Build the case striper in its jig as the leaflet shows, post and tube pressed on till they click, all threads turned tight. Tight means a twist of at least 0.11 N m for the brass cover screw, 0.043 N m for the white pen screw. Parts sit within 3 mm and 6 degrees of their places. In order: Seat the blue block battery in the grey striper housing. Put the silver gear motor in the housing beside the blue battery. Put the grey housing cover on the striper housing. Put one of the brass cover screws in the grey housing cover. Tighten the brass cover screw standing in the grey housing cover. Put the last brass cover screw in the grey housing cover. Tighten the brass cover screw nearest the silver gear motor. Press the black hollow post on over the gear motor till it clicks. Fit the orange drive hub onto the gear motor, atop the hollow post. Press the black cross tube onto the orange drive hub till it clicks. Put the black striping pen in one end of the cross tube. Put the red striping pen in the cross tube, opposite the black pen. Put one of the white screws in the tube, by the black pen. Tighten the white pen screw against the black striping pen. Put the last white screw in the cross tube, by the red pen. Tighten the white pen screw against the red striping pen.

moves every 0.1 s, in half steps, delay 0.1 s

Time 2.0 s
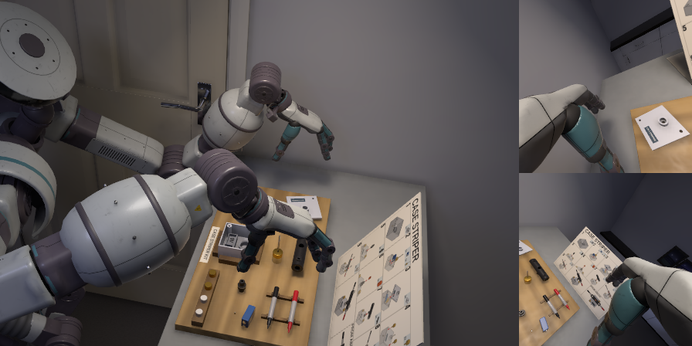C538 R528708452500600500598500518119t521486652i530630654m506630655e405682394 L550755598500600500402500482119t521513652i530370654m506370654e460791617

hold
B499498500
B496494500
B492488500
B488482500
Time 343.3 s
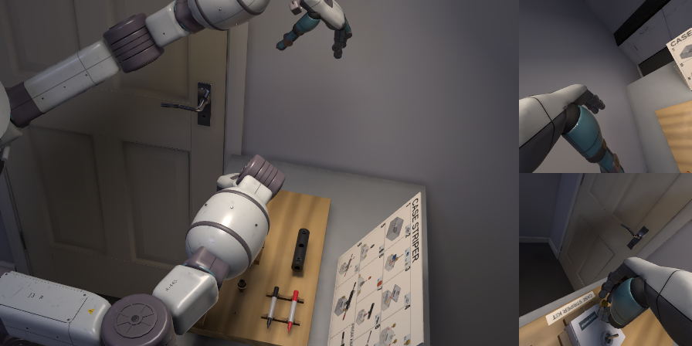C538 R503763537498600504456496590018t521539653i533577655m509577655e470719415 L545668590479593530403485479119t521514652i530370654m506370654e440674591

R499498504498390502500e527496631
R499500504498388502500e519482631
R500498502498400500500
R499498504496420499500e504482590
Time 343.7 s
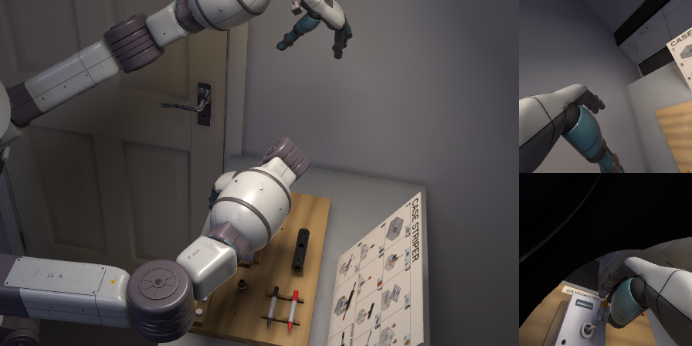C538 R503764537496600504406495534018t521539653i533577655m509577655e475720438 L545668590479593530403485479119t521514652i530370654m506370654e440674591

R500498502496448499500e503476564
R500498500496476501500
hold
R500500498498500500500
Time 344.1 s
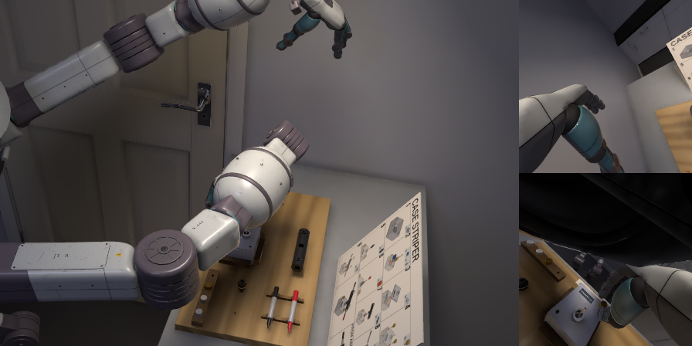C538 R503763538495600501400495495018t521539653i533577655m509577655e475717451 L545668590479593530403485479119t521514652i530370654m506370654e440674591

hold
R500502502t500504500i500496500m500496500
R502504502t500505500i500494500m500494500
R504504503t500501500i500494500m500494500
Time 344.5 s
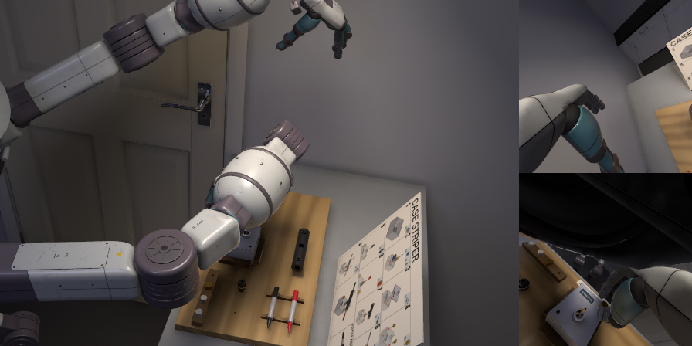C538 R503763538495600501400495495016t521540653i533576655m509576655e475717451 L545668590479593530403485479119t521514652i530370654m506370654e440674591

R502504500t500499500i500494500m500494500
R500504500t500501499i500498499m499498499
Rt500506499i500498499m499498499
R502504500500512500500t501510498i499498499m499497498
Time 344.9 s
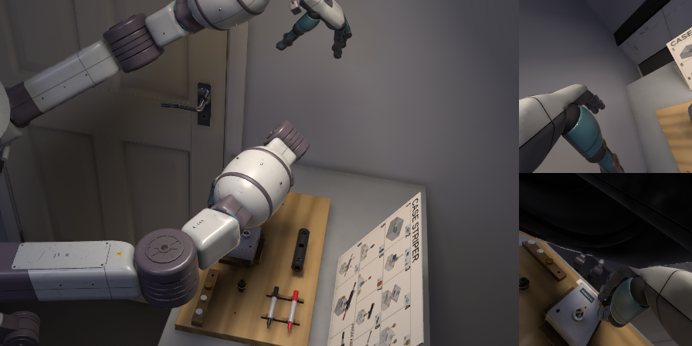C538 R503764538495600501400495495010t521540653i534570655m509571655e475717451 L545668590479593530403485479119t521514652i530370654m506370654e440674591

R500502500500532500500t501510498i499497499m500496498e499498469
R498502498500560500500t501507498
R498502498500588500500t501508497i499495498e493502403
R498504498502606500500t501509497
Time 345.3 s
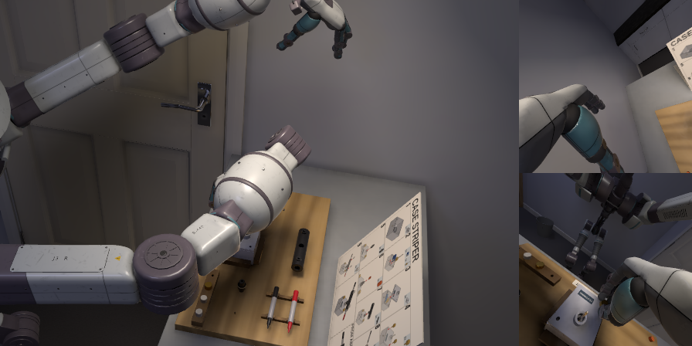C538 R503764538496600501401496516008t521543653i533571655m509571655e475717445 L545668590479593530403485479119t521514652i530370654m506370654e440674591

R498502498502612500500e477496368
R498502498504610501500e470480373
R498502500504606501500
R498502500504600501500e463462400
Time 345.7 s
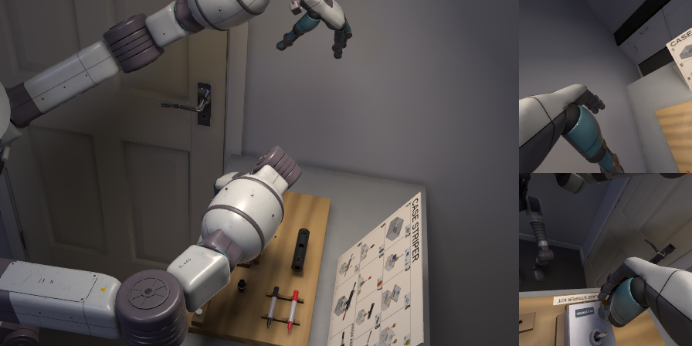C538 R503764538497600502439497579007t521543653i533570654m509571654e471715422 L545668590479593530403485479119t521514652i530370654m506370654e440674591

R498502500504590499500
R498502500502580498500e467436445
R498502500502572498500
R500502500502566500500e473422481
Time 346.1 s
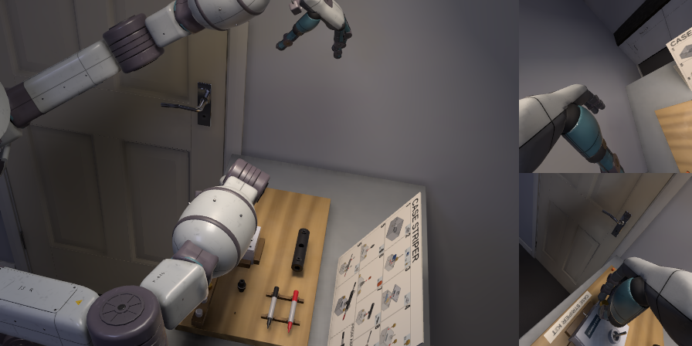C538 R503764538499600503499497600007t521543653i533570654m509571654e465705406 L545668590479593530403485479119t521514652i530370654m506370654e440674591

R500502500502562500500
R500502500500560498500
R500502500500562498500e491468504
R500502500500564498500e506512503
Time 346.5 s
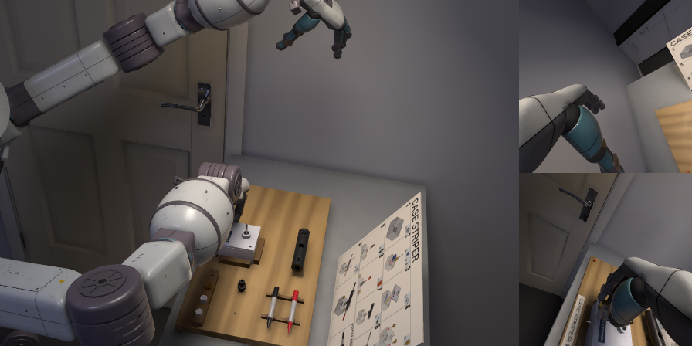C538 R503764538500600504543497590007t521543653i533570654m509571654e460689405 L545668590479593530403485479119t521514652i530370654m506370654e440674591

R500502500500566500500e517544505
R502500502500570500500e527558521
R502500502500582500500e532550546
R502500502498596500500
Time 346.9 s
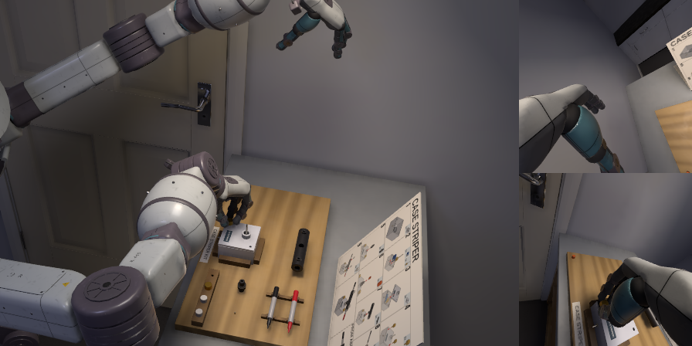C538 R502764538501600503579497561008t521543653i534571654m509571654e463695407 L545668590479593530403485479119t521514652i530370654m506370654e440674591

R501500504498606500500e528478601
R501500504498610500500
R502500502496612499500e523478628
R502502502496612501500e514466637
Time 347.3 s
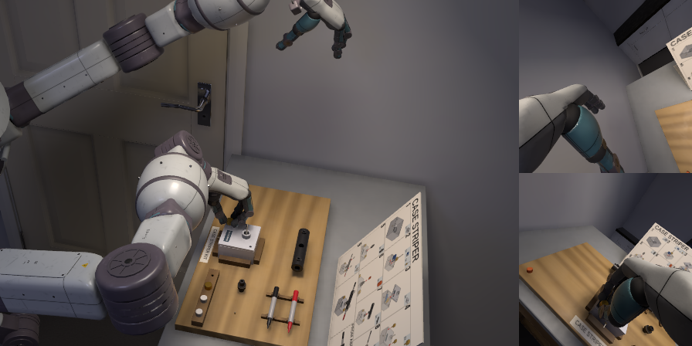C538 R502764538502600502600498495008t521543653i533570654m509571654e468695424 L545668590479593530403485479119t521514652i530370654m506370654e440674591

R500502502496612501500e495430641
R500500502496608501500e480414635
R500500502494590501500e483446607
R500500500496568501500
